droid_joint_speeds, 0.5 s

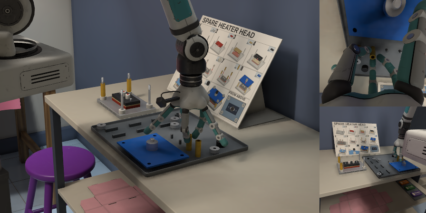R joints 24 42 116 0 22 -54, 476 -183 49, 0 0 -100, 86 51 0, 22, tips 0 -19 147, 110 -36 132, 11 15 147, -11 15 147, -105 -34 136. Torso joints 779. Base. Camera -484 -1125 645, 63 69 -36, 74 -67 1

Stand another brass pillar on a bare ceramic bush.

[0.00, 0.00, 0.00, 0.00, 0.00, 0.00, 1.00, 0.000, 0.010, 0.000, -0.002, 0.001, 0.003, -0.010, -0.012, -0.002, 0.006, -0.010, -0.001, -0.004, -0.002, -0.003, 0.000, 0.000, 0.000, 0.000]
